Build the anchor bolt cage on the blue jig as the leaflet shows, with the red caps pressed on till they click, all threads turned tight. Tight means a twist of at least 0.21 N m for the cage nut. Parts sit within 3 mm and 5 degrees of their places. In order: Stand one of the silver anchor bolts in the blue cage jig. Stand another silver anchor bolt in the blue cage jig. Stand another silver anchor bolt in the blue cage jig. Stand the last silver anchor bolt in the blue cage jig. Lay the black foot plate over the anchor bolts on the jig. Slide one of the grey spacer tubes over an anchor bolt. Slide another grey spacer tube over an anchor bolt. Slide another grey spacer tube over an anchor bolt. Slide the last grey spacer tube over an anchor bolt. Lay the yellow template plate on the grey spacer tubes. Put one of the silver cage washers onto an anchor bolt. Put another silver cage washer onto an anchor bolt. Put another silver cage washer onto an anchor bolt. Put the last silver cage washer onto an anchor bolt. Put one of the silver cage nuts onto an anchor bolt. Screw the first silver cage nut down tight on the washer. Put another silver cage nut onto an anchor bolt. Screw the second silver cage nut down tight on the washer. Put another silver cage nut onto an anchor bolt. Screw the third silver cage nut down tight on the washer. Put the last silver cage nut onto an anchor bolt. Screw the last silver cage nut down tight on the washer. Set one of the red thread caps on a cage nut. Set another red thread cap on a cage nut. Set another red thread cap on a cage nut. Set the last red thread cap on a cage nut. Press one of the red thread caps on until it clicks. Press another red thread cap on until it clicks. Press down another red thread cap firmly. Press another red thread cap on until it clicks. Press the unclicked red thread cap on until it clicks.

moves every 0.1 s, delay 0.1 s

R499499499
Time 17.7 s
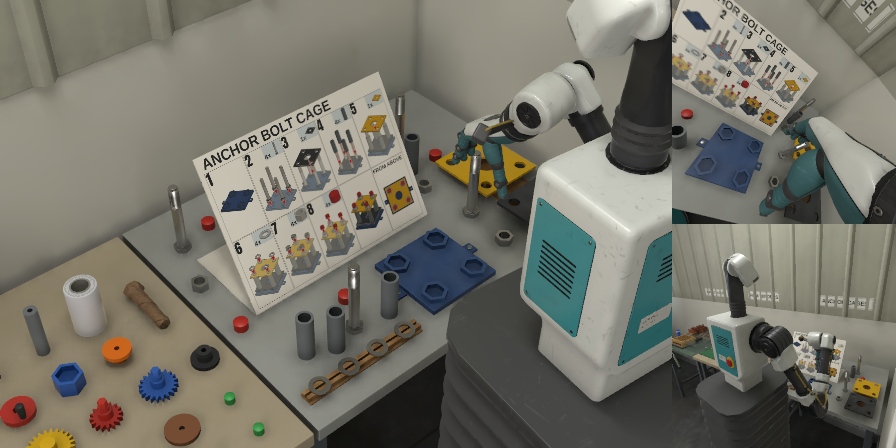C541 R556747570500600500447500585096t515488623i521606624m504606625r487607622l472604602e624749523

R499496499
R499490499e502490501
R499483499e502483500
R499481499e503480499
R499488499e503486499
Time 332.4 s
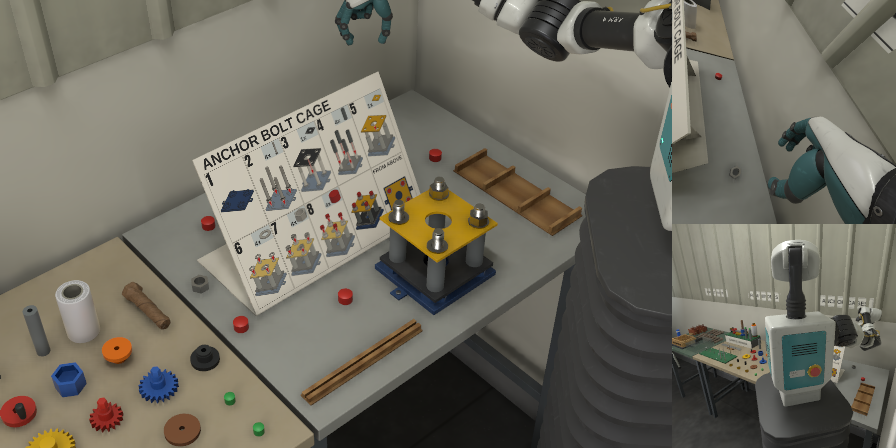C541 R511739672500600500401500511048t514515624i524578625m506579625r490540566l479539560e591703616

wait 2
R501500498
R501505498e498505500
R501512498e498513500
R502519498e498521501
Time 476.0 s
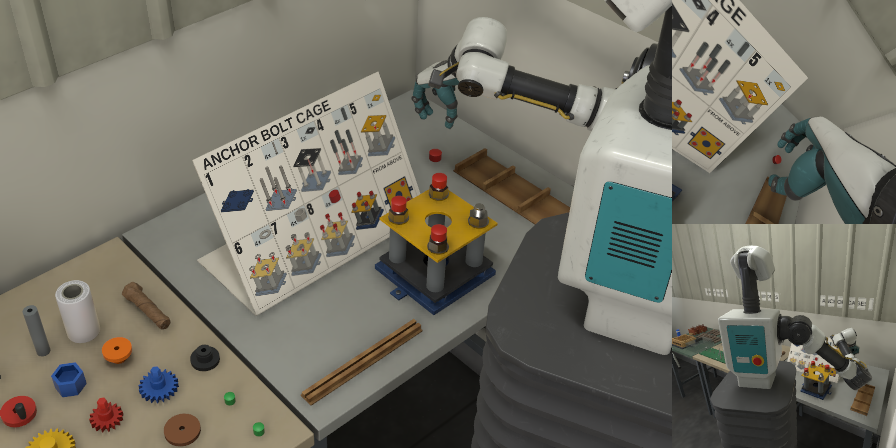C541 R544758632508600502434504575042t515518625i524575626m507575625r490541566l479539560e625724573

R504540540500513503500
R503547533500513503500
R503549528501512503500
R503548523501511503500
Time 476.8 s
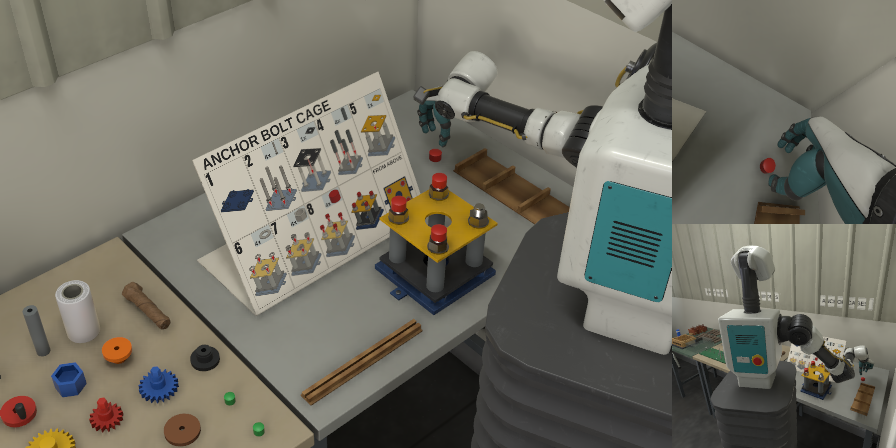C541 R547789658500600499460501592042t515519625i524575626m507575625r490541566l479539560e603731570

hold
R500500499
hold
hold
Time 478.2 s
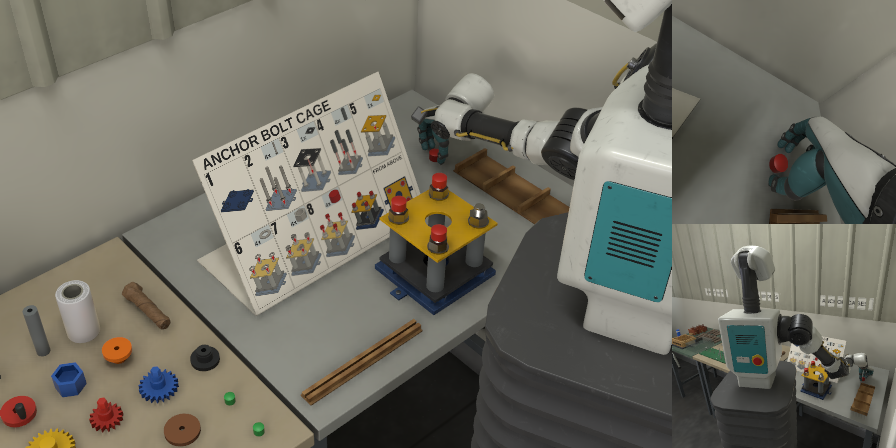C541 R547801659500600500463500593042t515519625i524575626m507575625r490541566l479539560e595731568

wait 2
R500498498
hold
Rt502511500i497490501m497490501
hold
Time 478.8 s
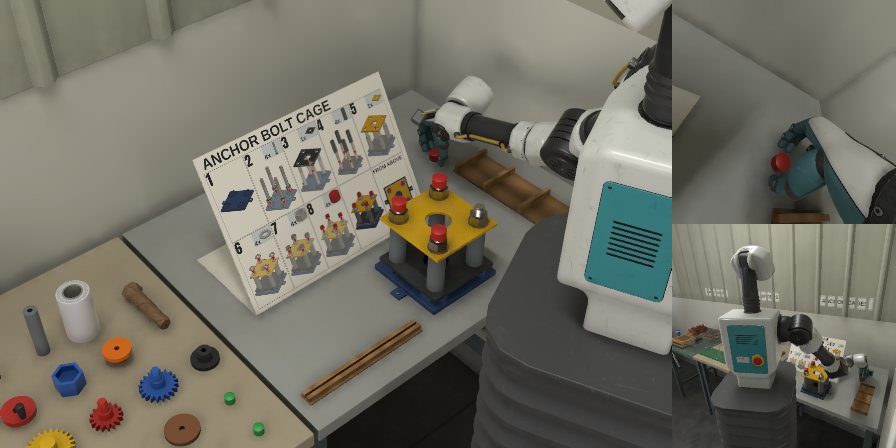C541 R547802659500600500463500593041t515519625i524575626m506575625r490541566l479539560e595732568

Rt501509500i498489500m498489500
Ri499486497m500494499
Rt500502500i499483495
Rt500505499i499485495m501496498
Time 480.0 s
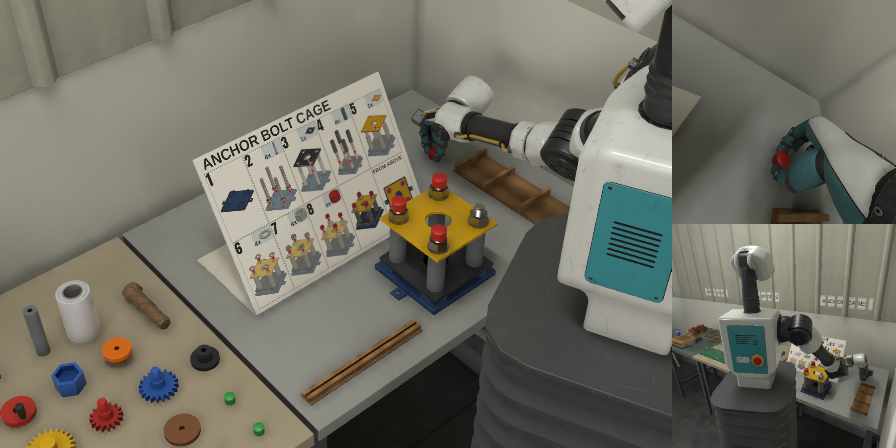C541 R547802659500600500463500593021t516528625i521564626m504564626r490541566l479539560e595732568

R500490498i499488497m501489495
R500481495t498504500m501491495
R498473487t500512497i500497498m500495497
R496470476500501500500
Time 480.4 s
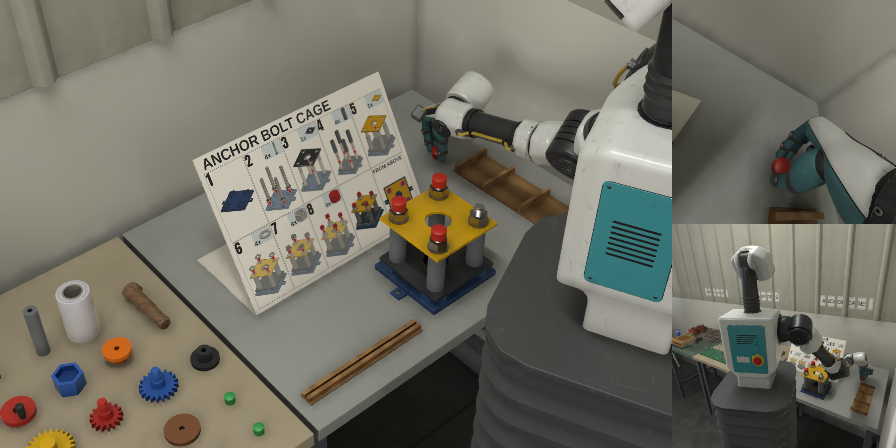C541 R547798658500600500463500593021t512521626i520556625m505558623r490541566l479539560e597732568

R494469464
R493469458500501500500
R493471460
R493475465
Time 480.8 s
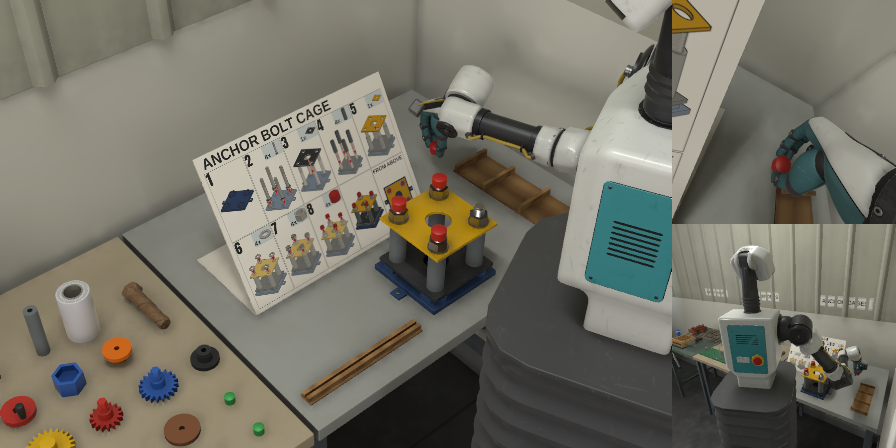C541 R544785643500600501464499593020t513524625i520559625m505560624r490541566l479539560e611736563

R494481473499501500500
R496487481
R498493489
R499496495
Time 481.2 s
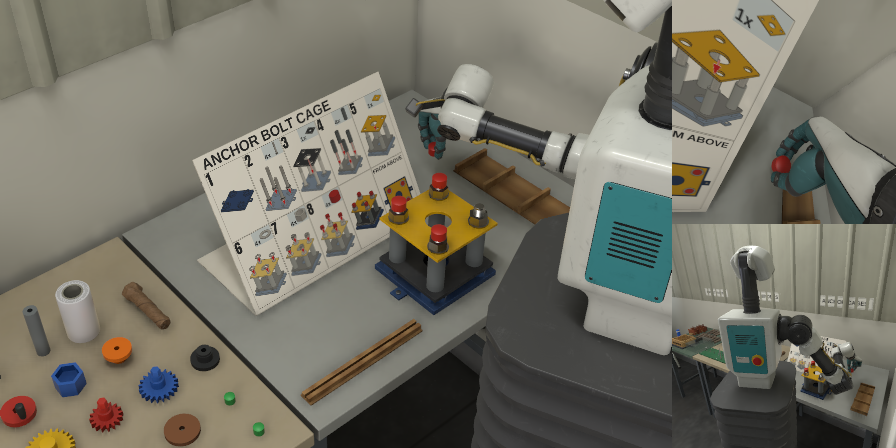C541 R543780635500600500465500594020t513524625i520559625m505560624r490541566l479539560e614737561

R499498498
hold
hold
B499502499
B495510495
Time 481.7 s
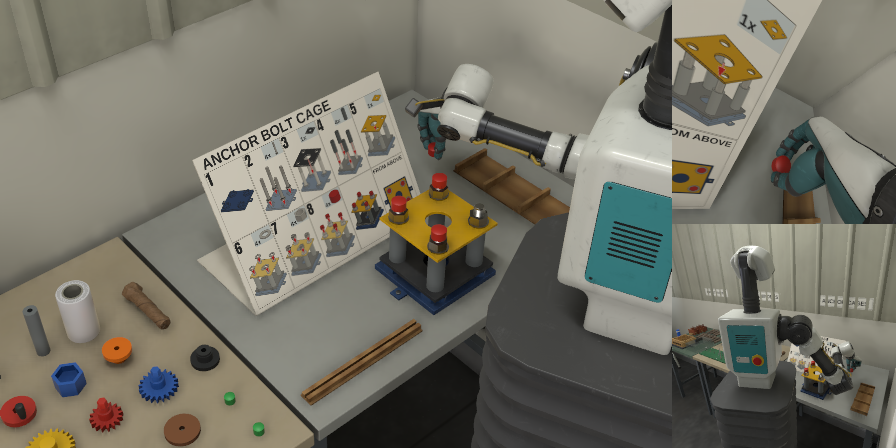C541 R543780635500600500465500594020t513524625i520559625m505560624r490541566l479539560e614738561

B489520491
B483531486
B479538482
B475544479
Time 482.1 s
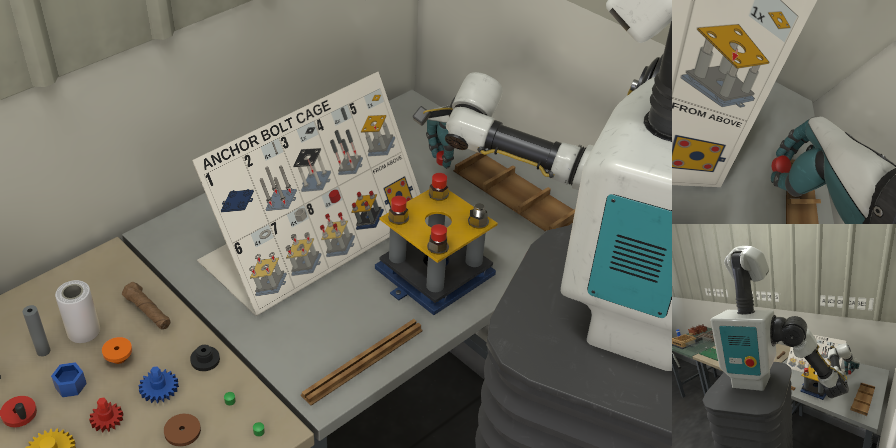C541 R549780623500600500469500595020t513524625i520559625m505560624r490541566l479539560e618738546

B474547478
B474547478
B476544479
B479539482
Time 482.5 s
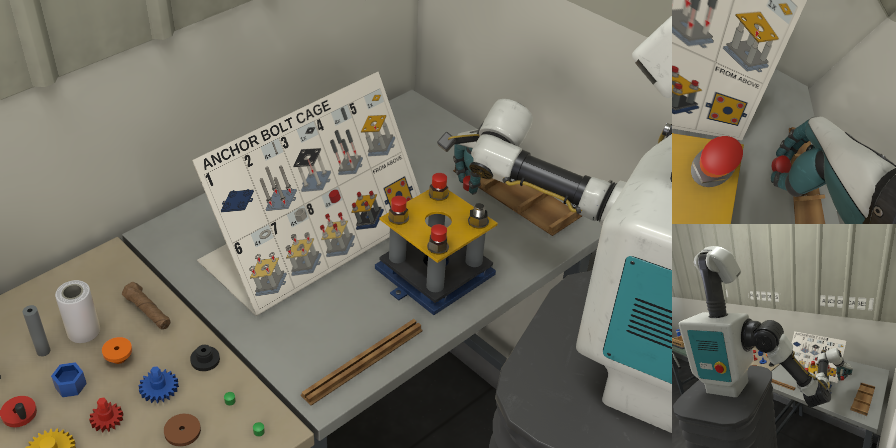C541 R558779605500600500474500597020t513524625i520559625m505560624r490541566l479539560e622738528

B483531485
B488521490
B494510495
hold
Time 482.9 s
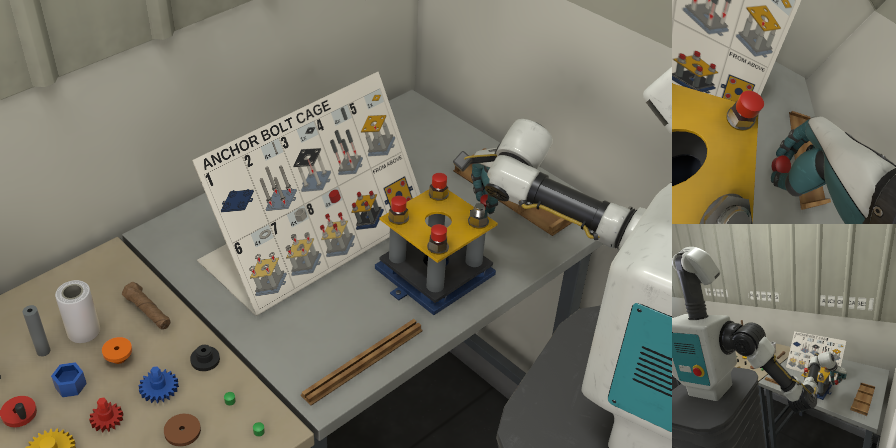C541 R564779592500600500478500597020t513524625i520559625m505560624r490541566l479539560e625737510

hold
hold
hold
hold
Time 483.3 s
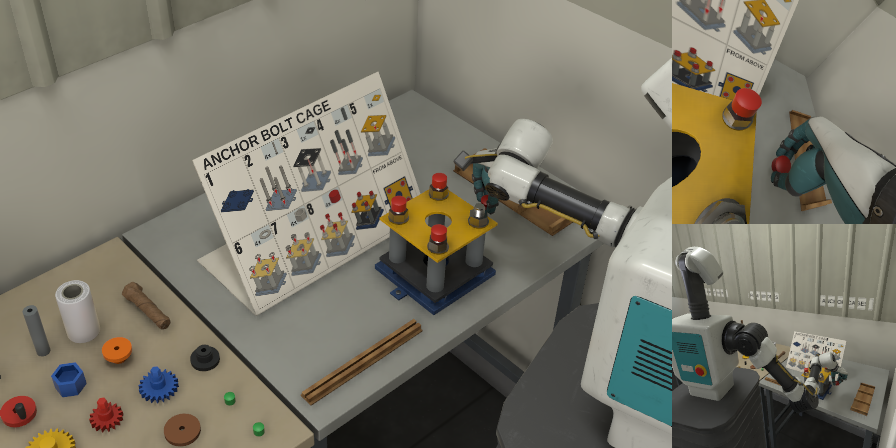C541 R564780594500600499478501597020t513524625i520559625m505560624r490541566l479539560e625737510

hold
hold
hold
hold
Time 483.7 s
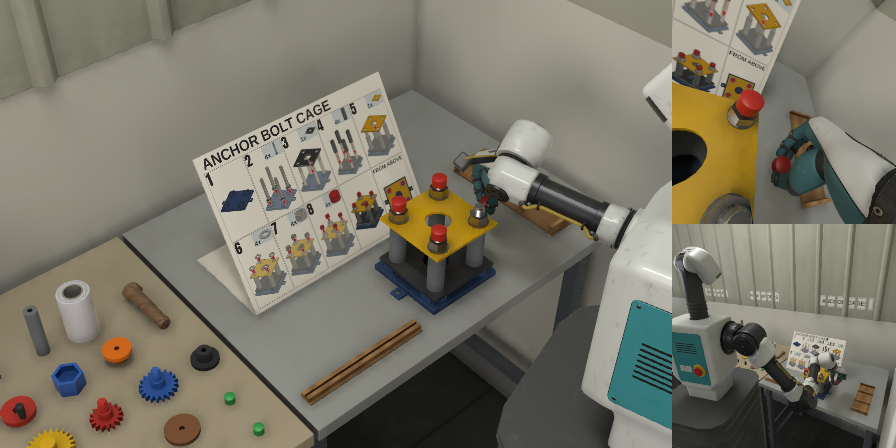C541 R564780593500600500478500597020t513524625i520559625m505560624r490541566l479539560e625738510

hold
hold
hold
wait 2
R499489496
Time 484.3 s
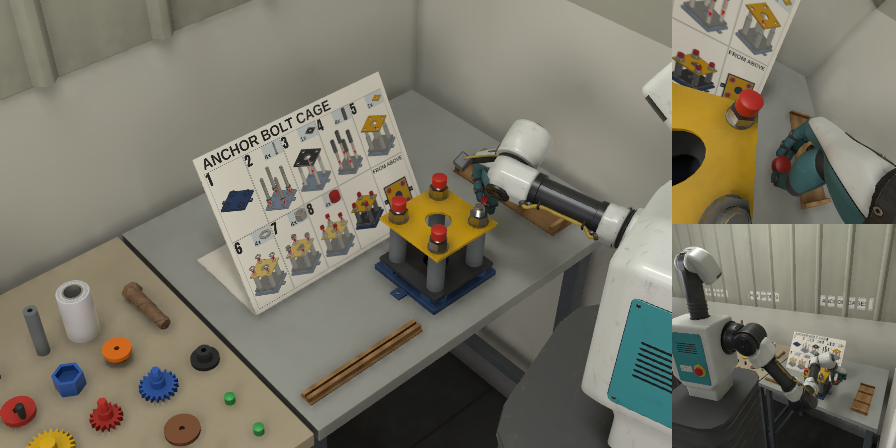C541 R564780593500600500478500597020t513524625i520559625m505560624r490541566l479539560e625738510

R498478492
R496465488
R495457483500501500500
R492451476
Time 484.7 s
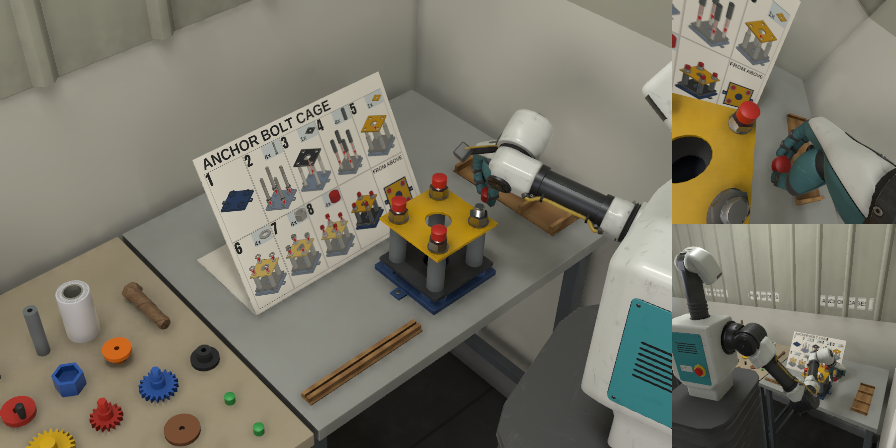C541 R563771590500600500478500597020t513524625i520559625m505560624r490541566l479539560e627736511

R490453469
R488467463
R487483461
R489498466
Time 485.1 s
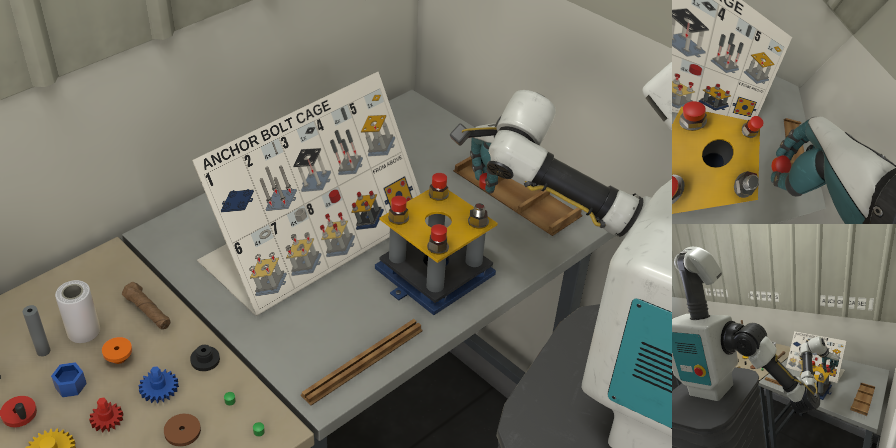C541 R559756578500600500479500598020t513524625i520559625m505560624r490541566l479539560e627736511

R492505476500501500500
R496507487
R498505495
R499502499
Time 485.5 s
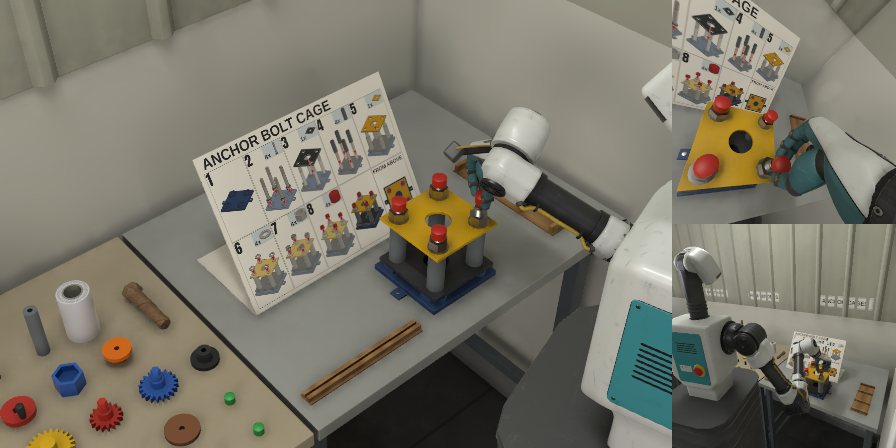C541 R557758570500600500479500598020t513524625i520559625m505560624r490541566l479539560e622742503

R499501500
R499500499
hold
hold
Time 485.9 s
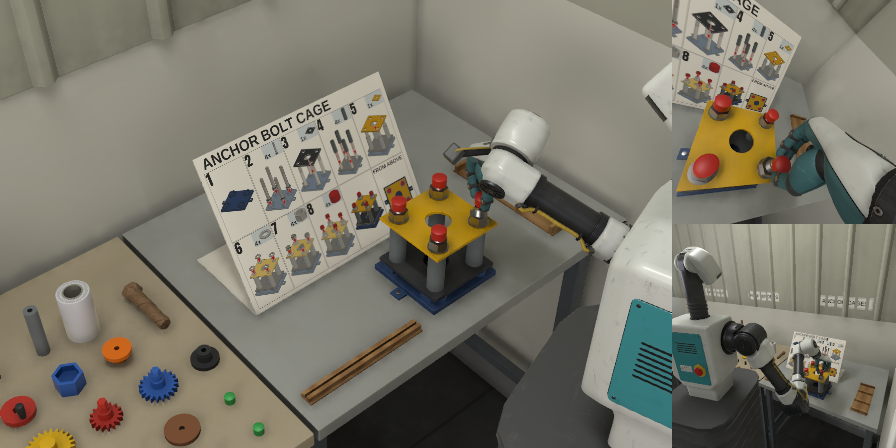C541 R557759570500600500479500598020t513524625i520559625m505560624r490541566l479539560e622742502

hold
R499499500497500501500
R498500501494500503500
R498500502492500504500
R498501502493500504500
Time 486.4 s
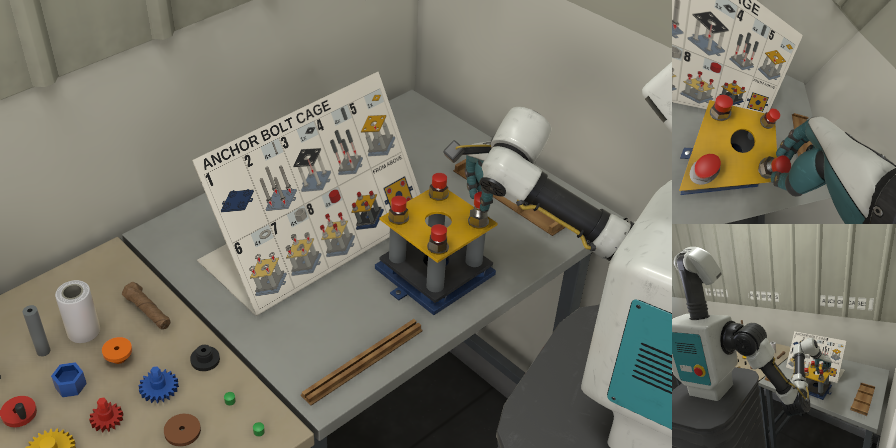C541 R556759570498600497479503598020t513524625i520559625m505560624r490541566l479539560e623741504

R498504501495500502500
R499507500498500501500
R499508499
R500508498
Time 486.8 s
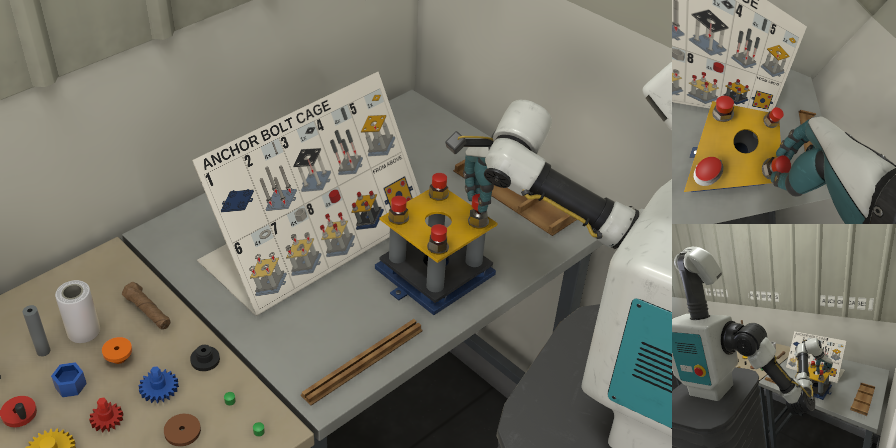C541 R556761571495599489479509597020t513524625i520559625m505560624r490541566l479539560e625739507

R499506498t501508498i501505501m499503502
Rt502513497i501507502m498505504
R499500499t503517496i502508502m498505504
Rt504519495i501502500m498502502
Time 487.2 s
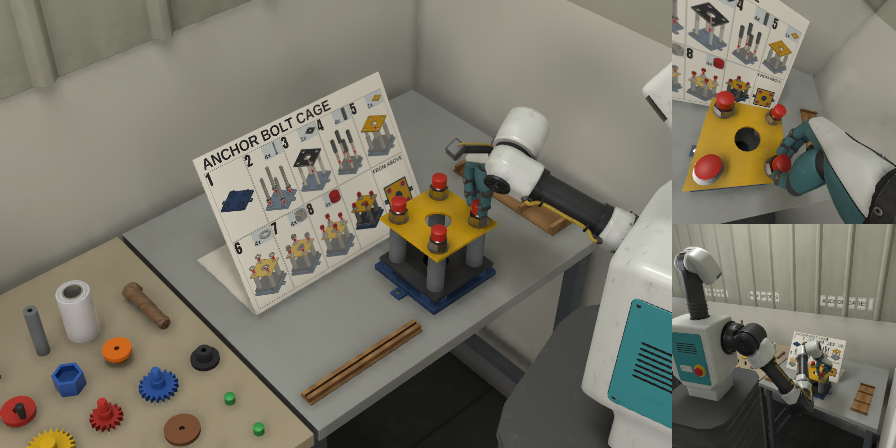C541 R556764570495599489479509597022t513528624i521565626m503565627r490541566l479539560e625740506

Rt504519495i500498499m500498499
Rt503518495i499496499m502493496
Rt501515496
Rt500507498i500499500m501497499
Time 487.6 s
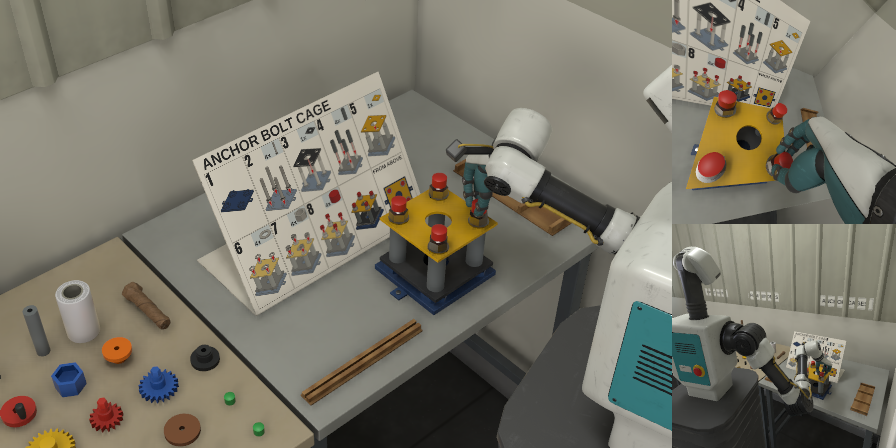C541 R556764570495599489479509597017t517533624i522564626m503567628r490541566l479539560e625740506

Rt499500500i501501500m499501501
Rt499498499i500504500m499503501
Rt499497499i500506500m498505500
R499493500t499491500i500511500m499511499
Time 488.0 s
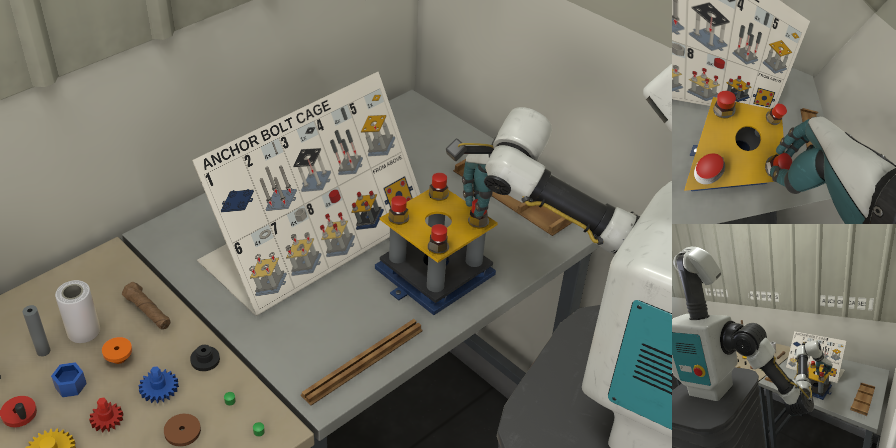C541 R556764570494599489479509597022t518529625i522565626m503567628r490541566l479539560e625740506

R499483499t498488500i501508500m502509499
R499476499t498490500m504504499
R499476499t499496500i501501500m503500499
R499482499t499500500m502499499
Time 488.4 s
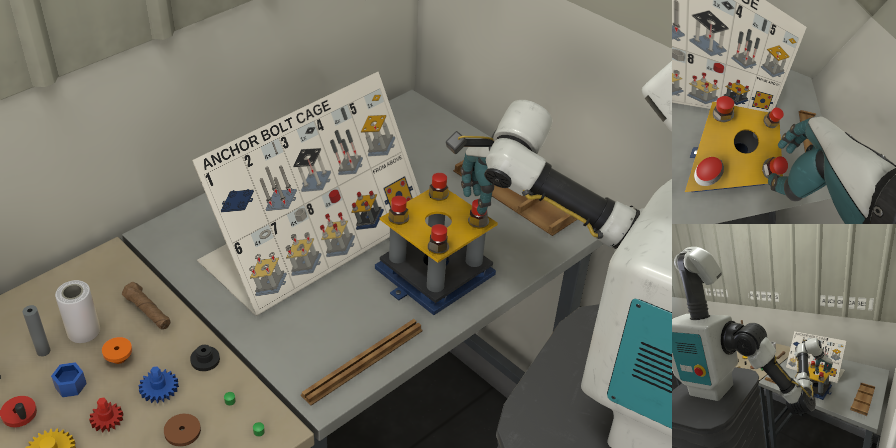C541 R556758571494599490479509597044t516517624i523575626m505577626r490541566l479539560e625738509

R500490499m501499499
hold
hold
hold
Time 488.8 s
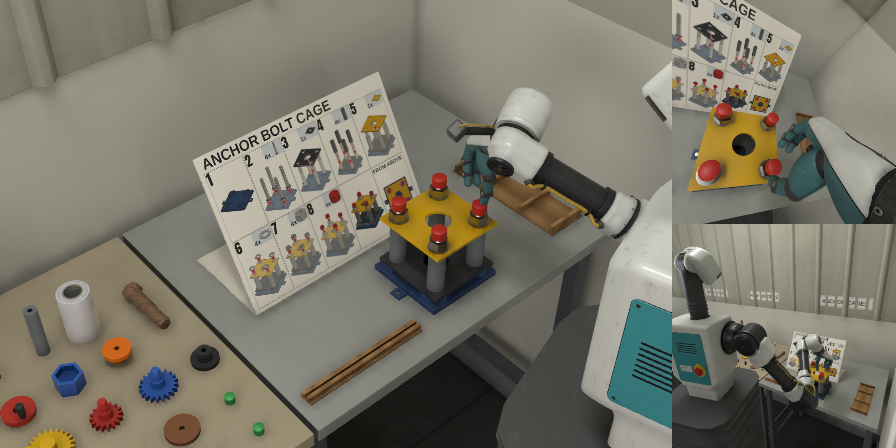C541 R556755571495599490479509597043t515518624i523575626m506575625r490541566l479539560e626737510

hold
Rt516508501i501510500m500505501r500499501
Rt540526494i502533495m500521503r500500517l500499504
Rt550547478i503553483m500554494r497527548l496508529
R499498499t535561461i502550476m499559485r493579545l487542544
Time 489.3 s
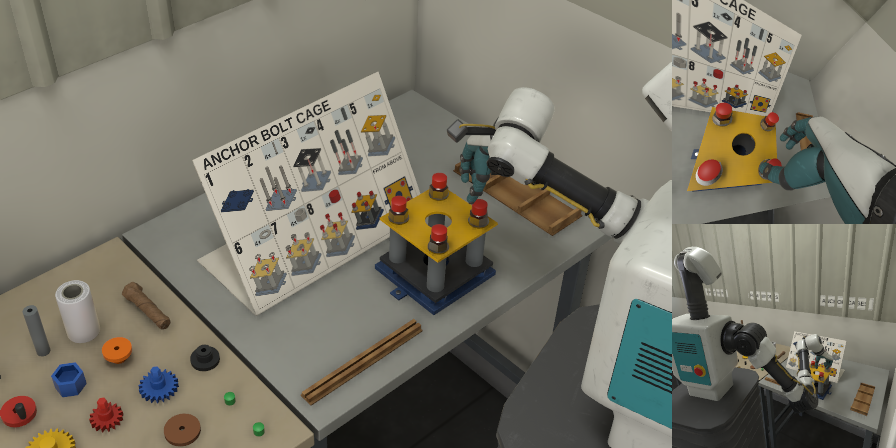C541 R556755571495599490479509597049t556542618i525609621m506602628r489542591l481539570e626737510

Rt501562455i501529482m498544480r493597513l478576523
Rt485541469i500511490r496573482l485573494
Rt489515489i500506493m499510491r500521489l495535487
Rt496499502i497494506m500499501r501502498l500510491
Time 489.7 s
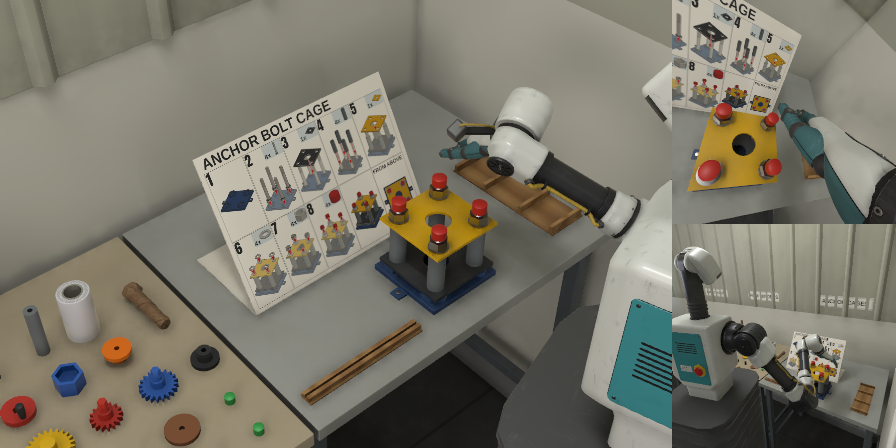C541 R556755571495599490479509597025t560602574i526638602m504646609r482639604l459616593e625737510

Rt498485511i491464524m499460518r501476513l500497502
Rt489472514i491429527m500412504r503433510l506461513
Rt477461508i496422514m502409466r506410476l516427496
Rt469459496i499450501m503445450r506434452l516432467
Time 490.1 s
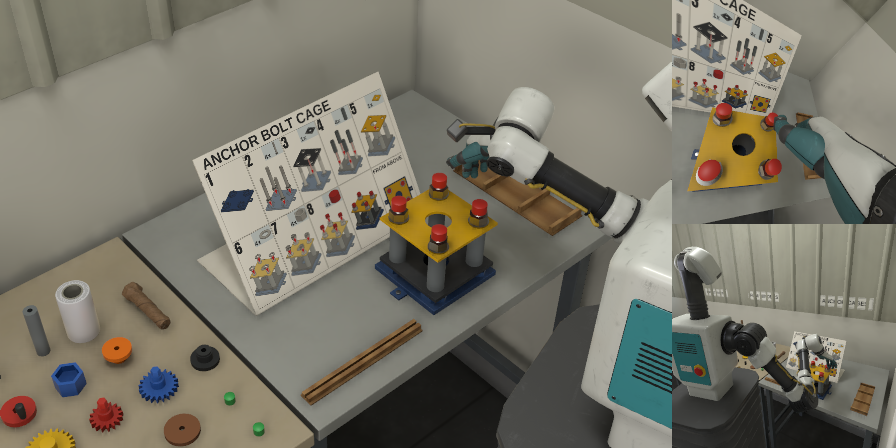C541 R556755571494599490479509597000t551581588i517587628m504577621r485586619l465591603e625737510

Rt477471493r503474455l504464458
Rt487486495l505493474
Rt495496497i500497499m500499497r500500492l504500492
Rt498497498i500497499l502500497
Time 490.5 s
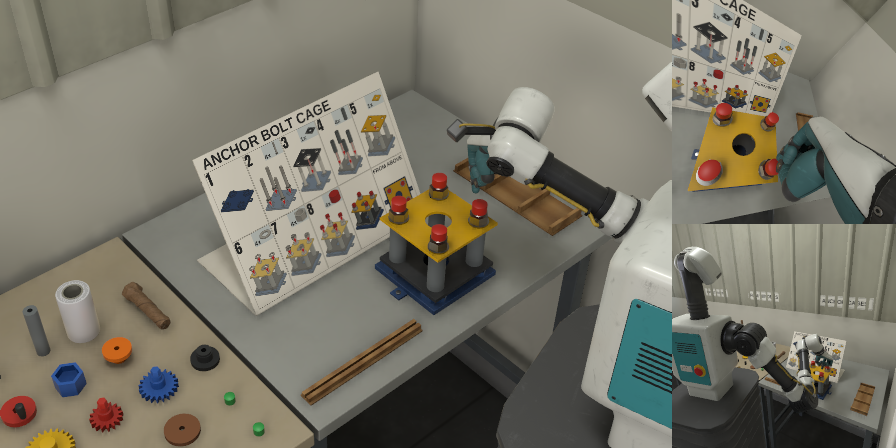C541 R556755571494599490479509597000t524547582i516553626m506544576r490540568l476538561e625737510

R500499498502497500500t498497498i501496499
R500500497504494500500t498498499
R501501497507491501500
R503502497510489502500
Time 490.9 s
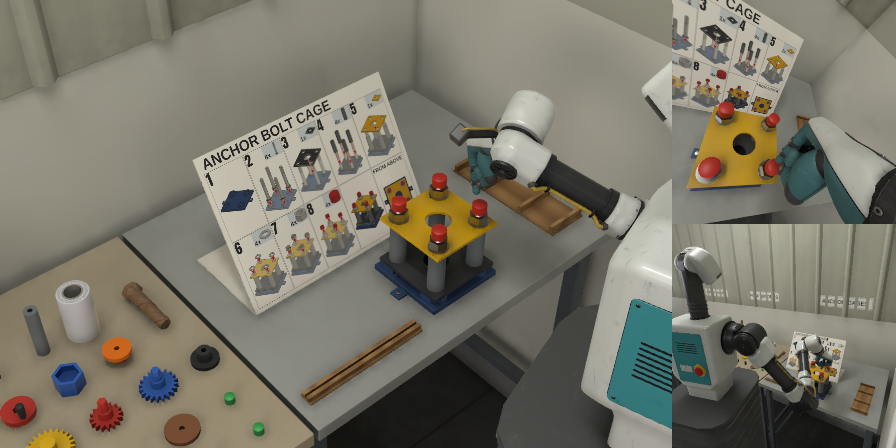C541 R556755571495600492474506596000t521544580i517549625m506544575r490540566l478538559e627737510

R504502497512487502500i500499500
R504502496512485503500
R503502496511486503500
R502502497509488503500
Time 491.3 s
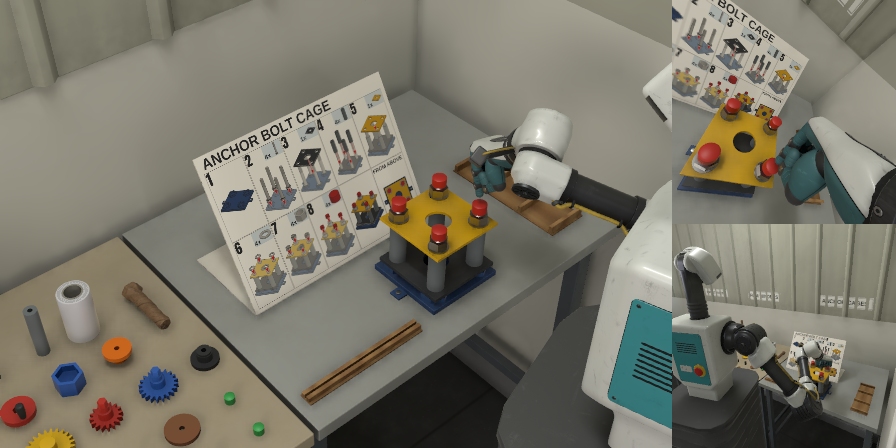C541 R558756570491599508456489589000t521544580i518548625m506544575r490540566l478538559e642733508

R501501498507491503500
R500501498505493502500
hold
hold
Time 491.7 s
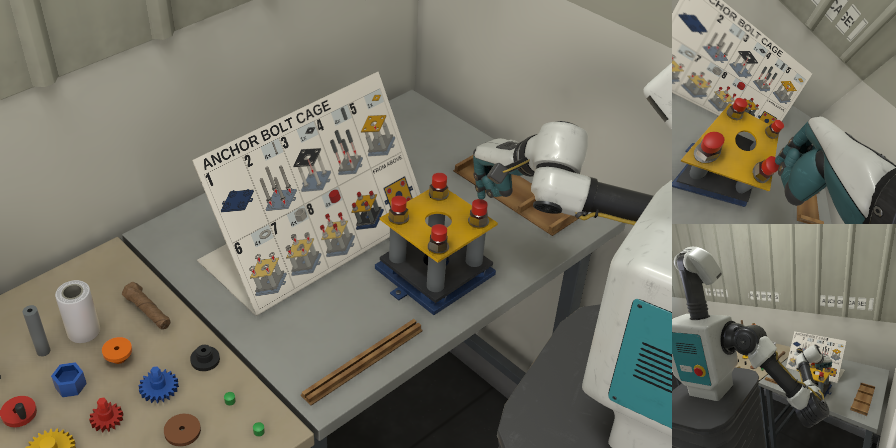C541 R558757570487598514448482583000t521544580i518548625m506544575r490540566l478538559e649729508

hold
R499503499500500501500
R499507499
R499509499
R499508499
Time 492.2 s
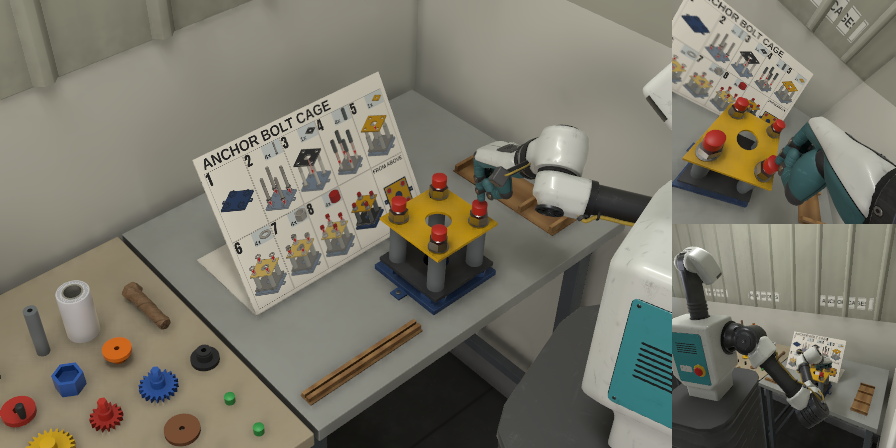C541 R558759570486598514448481583000t521544580i518548625m506544575r490540566l478538559e650729507

R499507499
R500509499
R500512499
R501514499499500499500
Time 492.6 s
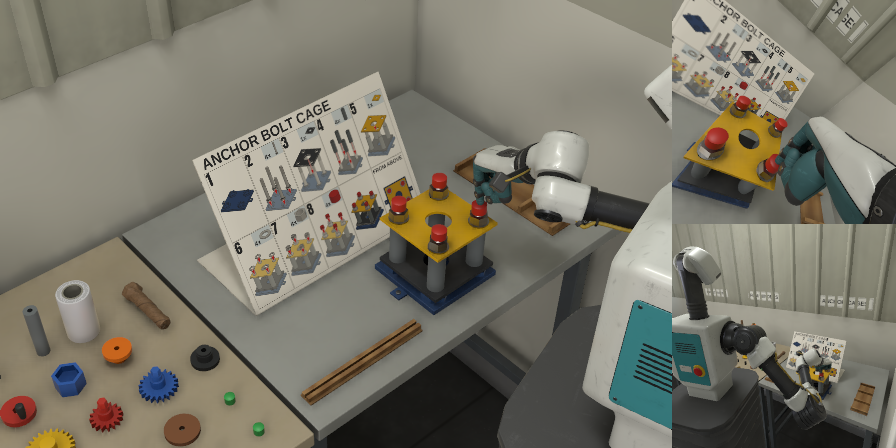C541 R558760570485598515448479583000t521544580i517548624m506544575r490540566l478538559e649731505

hold
R501514498
hold
hold
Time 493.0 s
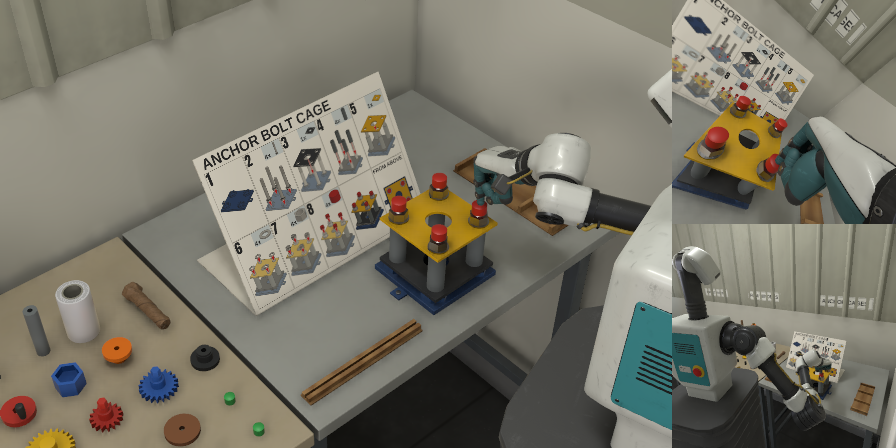C541 R558760570485598516447478582000t521544580i517548625m506544575r490540566l478538559e649731505

R501515499
hold
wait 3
R500511499
R500506500
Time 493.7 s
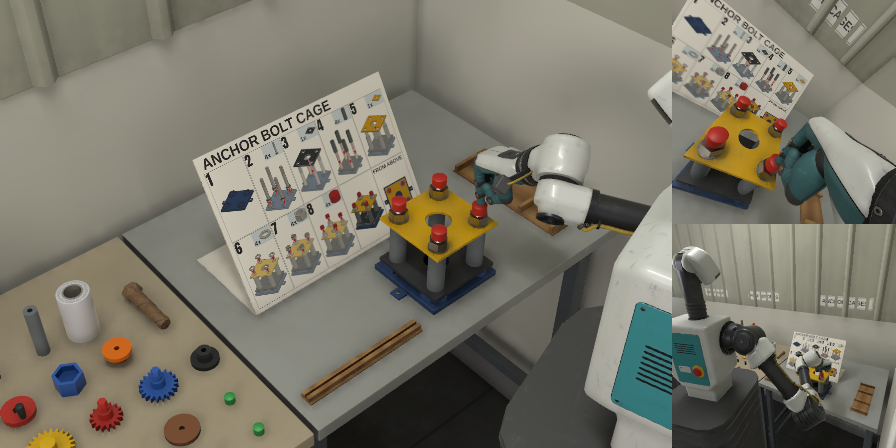C541 R558760570485597516447478582000t521544580i517548624m506544575r490540566l478538559e649731505

R500501501
R499495501
R495489497i499500500
R489483491i499501500
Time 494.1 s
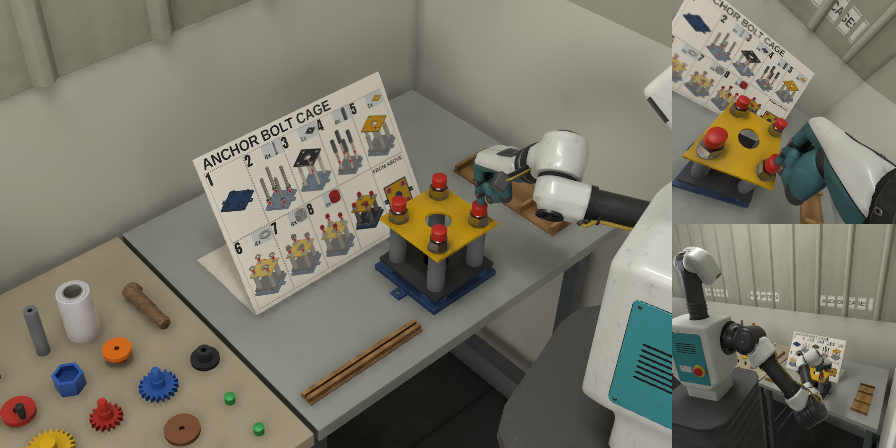C541 R558760570486598514448480583000t521544580i518547624m506544575r490540566l478538559e650729507

R479487482
R471494475
R465500470i500502501
R464502471i500502501
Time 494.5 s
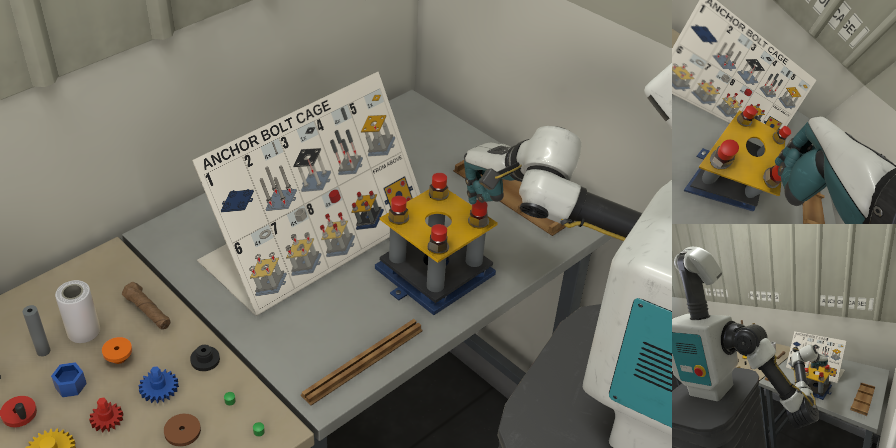C541 R551756563486598514448481583000t521544580i518546624m506544575r490540566l478538559e632744495

R470503475
R478503482
R488501489
hold
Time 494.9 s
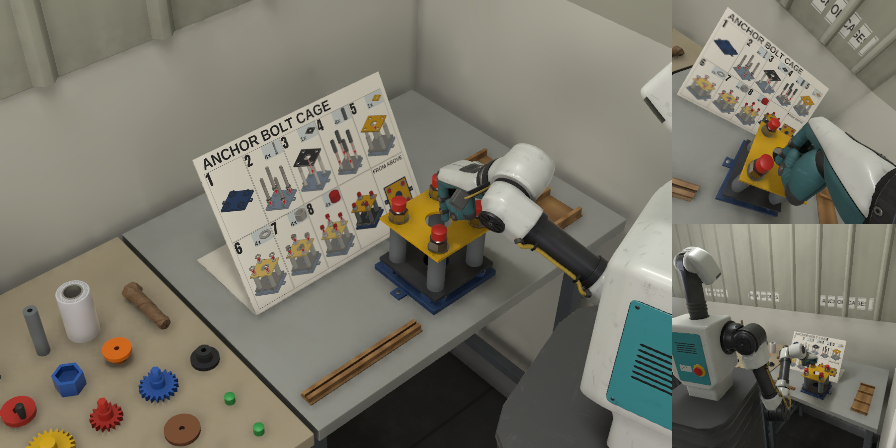C541 R541757555486598514447481583000t521544580i518548625m506544575r490540566l478538559e616750483

R499499498
hold
hold
R498503499
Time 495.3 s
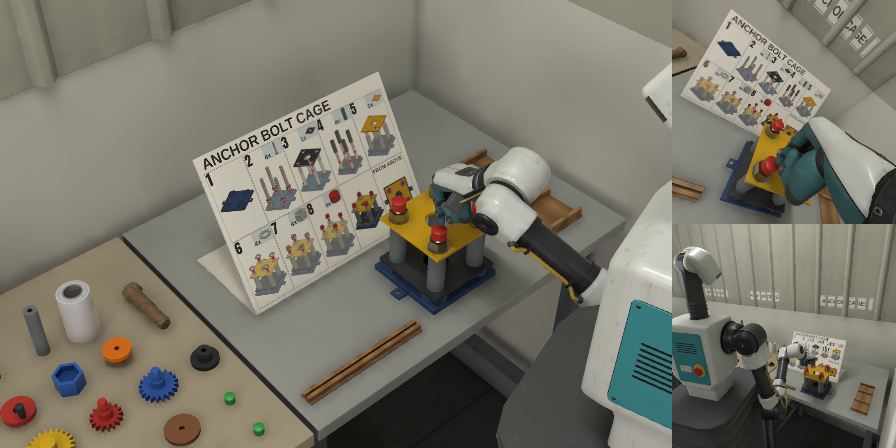C541 R540757554486598514447481583000t521544580i518548625m506544575r490540566l478538559e614751481

R498506499500501499500
R499508499
R499507499
R500508499
